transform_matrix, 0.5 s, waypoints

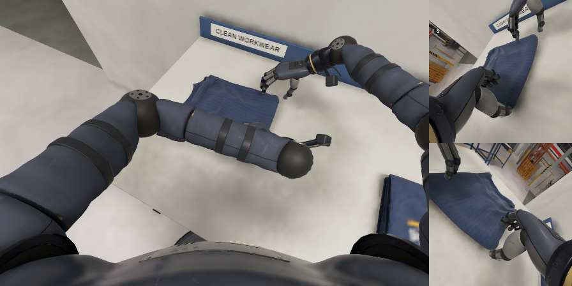R 618 -217 865, 3 15 -99, 20 97 15, 64, tips 15 7 125, 21 86 125, 4 86 125, -13 87 122, -28 89 109. L 407 -117 866, 14 5 -99, -93 -34 -15, 64, tips 15 -7 124, 21 -87 126, 4 -86 125, -13 -87 122, -28 -89 109. Base. Head 0 60. Camera 117 0 1386, 50 0 -87, 0 -100 0
right matrix: -0.978 0.204 0.030 0.618 0.206 0.967 0.147 -0.217 0.001 0.150 -0.989 0.865; gripper: 0.064; thumb: 0.015 0.007 0.125; index: 0.021 0.086 0.125; middle: 0.004 0.086 0.125; ring: -0.013 0.087 0.122; little: -0.028 0.089 0.109
left matrix: 0.346 -0.928 0.141 0.407 -0.938 -0.342 0.053 -0.117 -0.001 -0.150 -0.989 0.866; gripper: 0.064; thumb: 0.015 -0.007 0.124; index: 0.021 -0.087 0.126; middle: 0.004 -0.086 0.125; ring: -0.013 -0.087 0.122; little: -0.028 -0.089 0.109
base: 0.000 0.000 0.000
head: -0.001 1.051

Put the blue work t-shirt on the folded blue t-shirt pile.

right matrix: -0.978 0.204 0.031 0.619 0.207 0.967 0.147 -0.214 0.000 0.150 -0.989 0.822
left matrix: 0.346 -0.928 0.141 0.405 -0.938 -0.342 0.052 -0.119 0.000 -0.150 -0.989 0.823; thumb: 0.015 -0.008 0.124; index: 0.021 -0.086 0.126; little: -0.027 -0.089 0.109
